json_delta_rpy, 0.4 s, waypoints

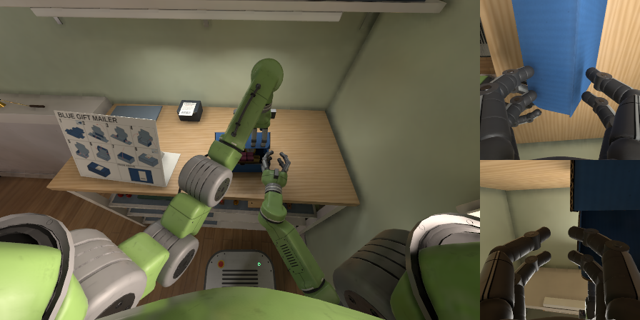R 498 -150 981, 98 -19 -10, 19 98 1, 22, tips 19 -19 146, 18 19 146, -18 18 147, -18 -21 146. L 547 -71 1058, 10 0 -99, 99 -3 10, 65, tips 18 40 147, 18 -41 147, -18 -40 146, -18 40 146. Base. Head 0 55. Camera 102 -2 1527, 57 0 -82, 0 -100 0

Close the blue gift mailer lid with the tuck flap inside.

{"right": {"position": {"x": 60.0, "y": -60.0, "z": -10.0}, "rotation": {"roll": -2.4, "pitch": 12.4, "yaw": -6.4}, "grip": 0.18, "thumb": {"thumb_x": 0.0, "thumb_y": 0.1, "thumb_z": -0.1}, "index": {"index_x": 0.0, "index_y": 0.6, "index_z": 0.0}, "middle": {"middle_x": 0.0, "middle_y": 0.8, "middle_z": 0.0}, "ring": {"ring_x": 0.0, "ring_y": 1.0, "ring_z": -0.1}}, "left": {"position": {"x": 0.8, "y": 0.9, "z": -0.7}, "rotation": {"roll": -0.1, "pitch": -0.1, "yaw": -0.1}, "grip": 0.39, "thumb": {"thumb_x": 0.0, "thumb_y": 0.2, "thumb_z": -0.1}, "index": {"index_x": 0.0, "index_y": 4.4, "index_z": -0.5}, "middle": {"middle_x": 0.0, "middle_y": -0.1, "middle_z": 0.0}, "ring": {"ring_x": 0.0, "ring_y": -0.6, "ring_z": 0.0}}, "base": {"forward": 0.4, "left": -0.5, "turn_left": 0.0}}
